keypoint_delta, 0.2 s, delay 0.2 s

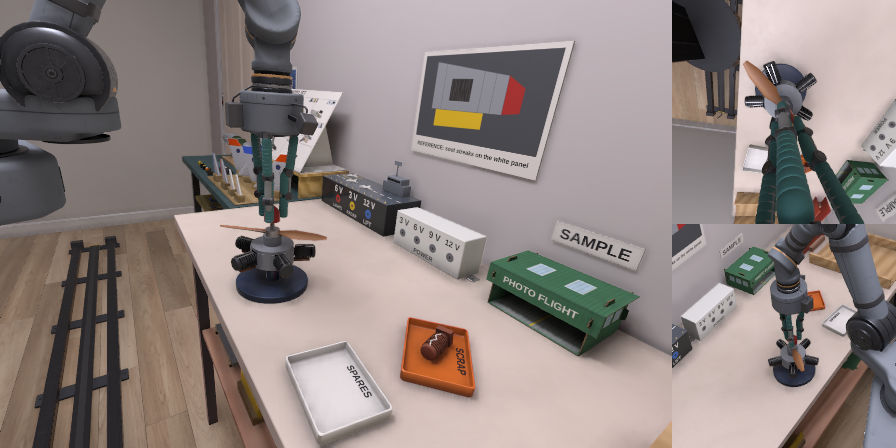R -101 205 581, 0 100 -1, 5 1 100, 26. Base. Camera 1155, 2 36 93, 100 -6 0

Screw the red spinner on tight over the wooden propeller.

R500505501500501525498501476 B500500500
